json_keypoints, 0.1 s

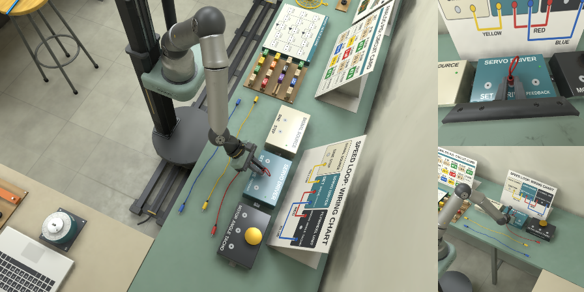R 555 -314 80, 78 0 -63, 1 -100 1, 13. Camera 601 -794 1198, -19 41 -90, 91 42 0
{"arm": {"points": [461.9, -314.1, 155.6, 555.3, -298.1, 80.3, 555.5, -330.6, 80.6]}}

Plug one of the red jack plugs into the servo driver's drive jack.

{"arm": {"points": [462.3, -314.2, 145.2, 555.4, -304.4, 69.4, 555.5, -324.4, 69.6]}}
